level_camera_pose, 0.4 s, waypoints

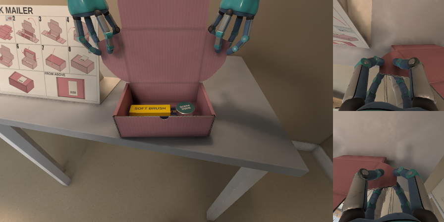R 154 116 392, -15 99 -3, 71 8 -70, 29, tips 0 -22 122, 21 0 122, 0 20 122, -21 0 122. L -165 117 385, 13 99 -3, 69 -7 72, 28, tips 0 21 122, 21 0 122, 0 -21 122, -21 0 121. Base. Head -2 42. Camera 1100, 0 66 75, 100 0 0
R538529348485599497571508430029t500500500i500500500m500500500r500500500 L459529346513599497569493572028t500500500i500500500m500500500r500500500 B500500500 E500500

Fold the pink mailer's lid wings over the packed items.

R538530348485599497571508430026t500503501i497500501m500499502r503500501 L459530346513599497569493572026t500497501i498500502m500502502r502500502
